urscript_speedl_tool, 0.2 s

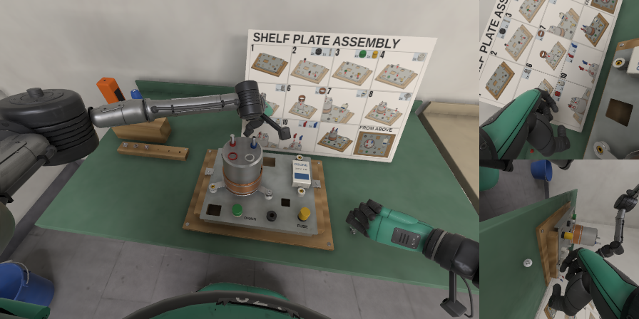R 306 479 210, 7 59 80, -100 0 9, 14, tips 18 26 106, 17 68 107, 6 44 75, -10 40 67, -22 39 59. L 40 443 473, -27 94 21, -62 0 -79, 16, tips 17 -25 106, 17 -69 107, 6 -43 74, -10 -40 66, -22 -39 60. Base. Head 8 48. Camera 558, -1 78 62, 100 1 0

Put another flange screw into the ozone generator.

speedl(in_tool([0.108, 0.024, 0.053, -0.38, -0.27, -0.22]), a=5) # right
rq_move(217) # right
set_thumb([0.000, 0.000, 0.000]) # right
set_index([0.000, 0.000, 0.000]) # right
set_middle([0.000, 0.000, 0.000]) # right
set_ring([0.000, 0.000, 0.000]) # right
set_little([0.000, 0.000, 0.000]) # right
speedl(in_tool([0.000, 0.000, 0.000, 0.00, 0.00, 0.00]), a=5) # left
rq_move(213) # left
set_thumb([0.000, 0.000, 0.000]) # left
set_index([0.000, 0.000, 0.000]) # left
set_middle([0.000, 0.000, 0.000]) # left
set_ring([0.000, 0.000, 0.000]) # left
set_little([0.000, 0.000, 0.000]) # left
set_base([0.000, 0.000, 0.00])
set_head([0.00, 0.00])
